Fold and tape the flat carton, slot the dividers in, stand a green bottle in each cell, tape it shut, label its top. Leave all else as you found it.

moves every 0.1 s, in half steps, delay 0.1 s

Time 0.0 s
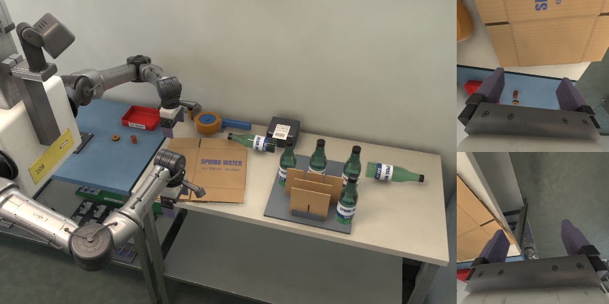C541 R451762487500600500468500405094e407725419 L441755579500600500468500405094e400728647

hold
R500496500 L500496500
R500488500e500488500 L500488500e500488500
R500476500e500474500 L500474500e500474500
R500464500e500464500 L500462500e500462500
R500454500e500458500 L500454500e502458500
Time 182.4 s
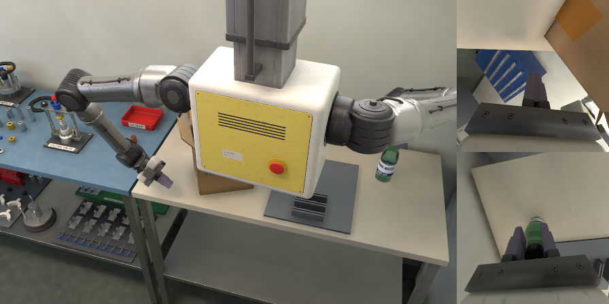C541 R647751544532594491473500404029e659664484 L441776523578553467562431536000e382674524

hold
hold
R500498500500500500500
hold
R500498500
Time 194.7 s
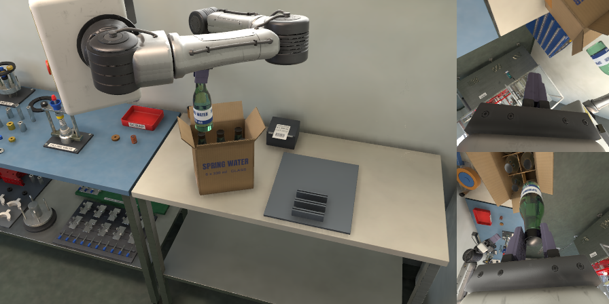C541 R473674536485599498516500401029e529612474 L405728590531553421569431481000e364627633

R490592501
R496592502
R500594500e483556507
R500592500e484552505
R500582498e484548503
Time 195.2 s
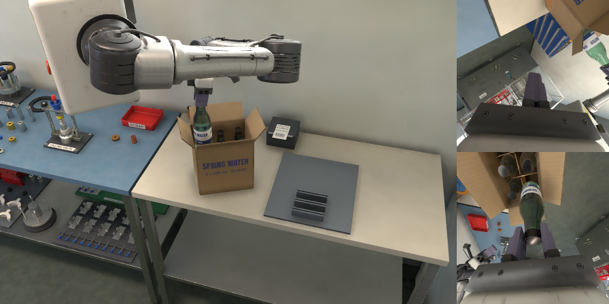C541 R472699537485599498515500401029e526628476 L405728590531553421569431481000e364627633

R500572498e484544503
R500574500e482544503
R500584500e476550504
R500594500e472556504
R502596500e467558506
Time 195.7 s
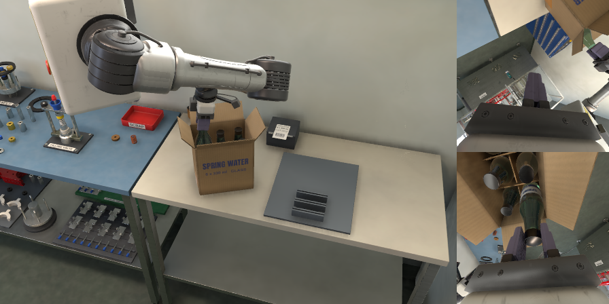C541 R472723537484599498516500401029e520642477 L405728590531553421569431481000e364627633

R500582500e470548504
R500560500e476536504
R502540500e484524503
R502528500500500500510e488514503
R500514500500500500507
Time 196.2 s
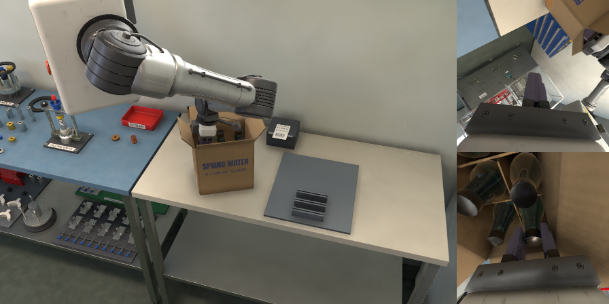C541 R472744537484599498515500401029e513654478 L405729590531553421569431481000e364627633

hold
hold
hold
hold
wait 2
R500458500 L524494476518498477500
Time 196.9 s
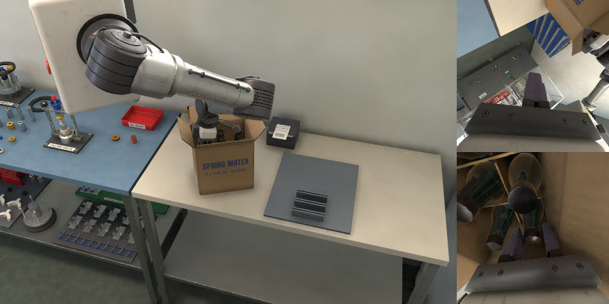C541 R472746537484599498515500401036e512655478 L405729590531553421569431481000e364627633

R502416500500500500540 L546488453535496455500
R518416501502488498540e536442499 L550488450542496453500
R528438504502472498540 L541490459539498461500
R534448507502462498540 L537490461535500466500
R538456507502458498540 L535490460534500468500
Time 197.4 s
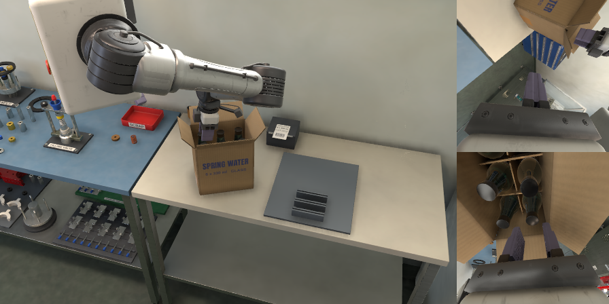C541 R475729537486599497525501403040e519644478 L415726581551560438546420461000e361626632

R544464507504458498540 L533490462536500471500
R544470507504456496536 L531490466536500473500
R546474505502454496500 L533490466536498473500
R554480508504446496500e512464503 L539488463542498471500
R563484511506438496500e510466503 L543486457550498472500
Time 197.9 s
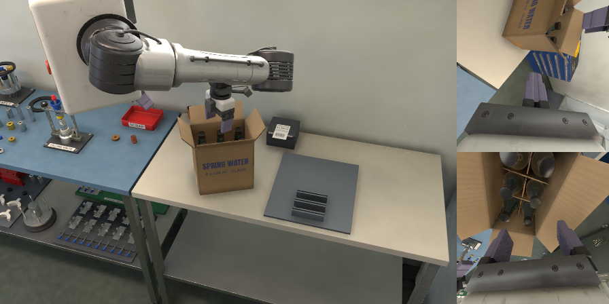C541 R486719539490599496563503422085e523634478 L424723570568561459525428435000e343637617

R569486511506430494500e508472501 L548484453558498472500e426586338
R575488514506422494500e508476499 L552482448564496471500e449586324
R579490514506418494500e506480496 L554480446568496473500e470582307
R581490514506418494500e506482496 L554480444570494479500e489570293
R571492513506426494500e504490496 L548482447565494483500
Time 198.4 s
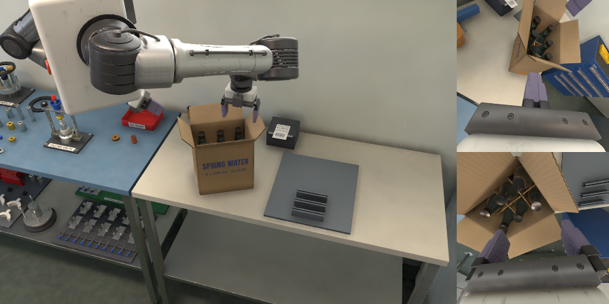C541 R506716543497600497598503480094e526626478 L437719557584555494513470405000e325659571

R544494507504454496500e502496498 L531486466541496491500
R514498503502484498500e502494496
hold
hold
hold
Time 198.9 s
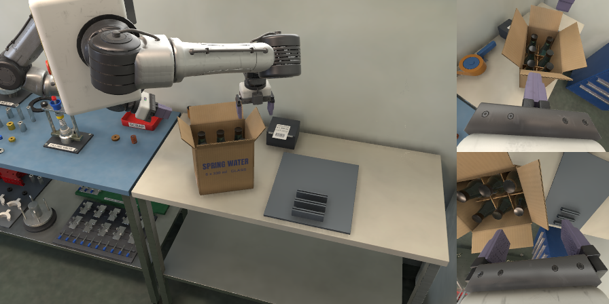C541 R516715545500600500599500515094e526624477 L444716550587548514515500401000e327666544

L500500500500500498500
R500504500 L500506500
R500518500e500518500 L500518500e500518500
R500534500e500536500 L502534500e500536504
R498546500e500546500 L500544500e502544500
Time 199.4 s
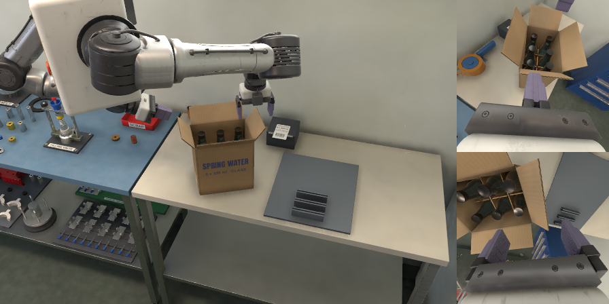C541 R516718545500600500599500515094e526628477 L444719550587547514515500401000e327670543

R500548500e498548500 L500548500e502544496
R500546500e498546500 L500546500e502542498
R500538500e500538500 L500538500e500538502
R500522500e502524498 L500522500e496530506
Le496514504
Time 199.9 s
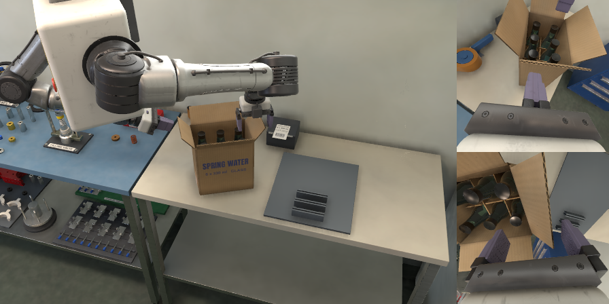C541 R516729545500600500599500515094e526639477 L444731550587547514515500401000e327681543

hold
hold
R500502500
hold
L512502501
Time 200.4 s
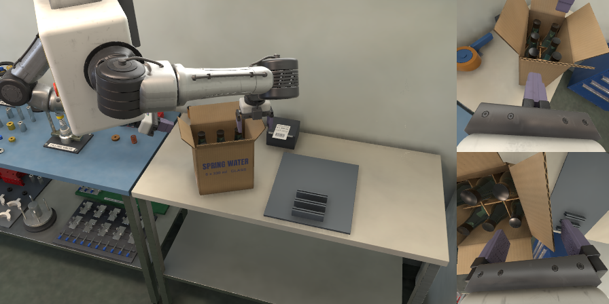C541 R516729545500600500599500515094e526639477 L444731550587547513515500401000e327681543

R500500500500498500500 L534504503
R494500500 L548494504
R478500496 L548476506
R462492493 L548472508
R454478493 L555482510
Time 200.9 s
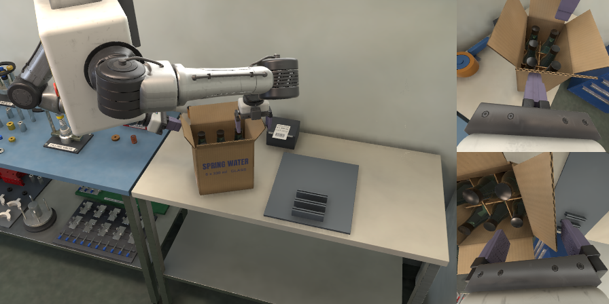C541 R512729544500600500599500516094e526639477 L454729551587547514515500401000e335689550

R450472492 L560494508
R448480492e499484510 L552508508
R448492492e497488512 L540516505
R450502494 L532518504
R452510494 L528520504
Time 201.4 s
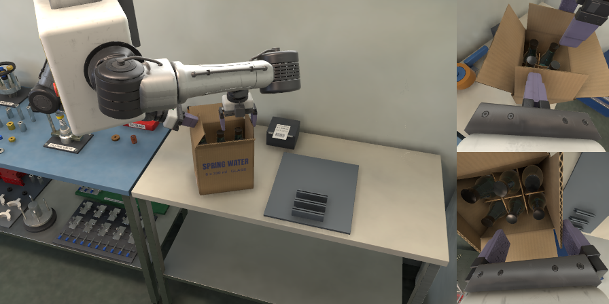C541 R499725542500600500599500516094e526635479 L467729553587547514515500401000e346698554

R456520495 L528526504
R462528493 L522524504500498500500
R466536495 L512514501
R470544496
R480550497 L494508500
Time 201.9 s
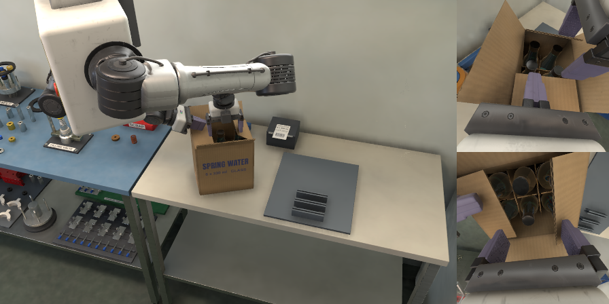C541 R489732541501600500599499516094e523642482 L472733554587547514516500401000e351701553

R488540497 L496480500
R494520500 L496430500
R498508500 L495406516
L487428543
L483460571e487474589
